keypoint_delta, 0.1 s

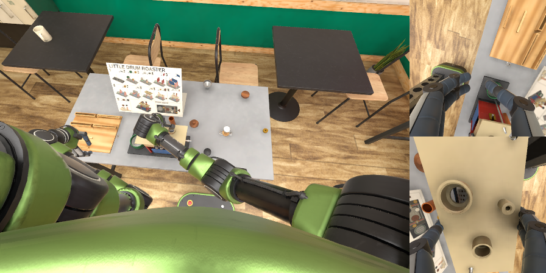R -219 803 368, -2 100 -1, -10 -1 -99, 121, tips 0 -66 146, 12 73 147, -12 72 147. L -525 725 266, 0 100 0, -9 0 100, 25, tips 0 22 146, 12 -20 147, -12 -20 147. Base. Camera 957, 0 91 40, 100 0 0

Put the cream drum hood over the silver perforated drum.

R500501500501499504500499495t500498500i500500500m500500500 L500500500498500517501500483t500509500i500491500m500491500 B500500500
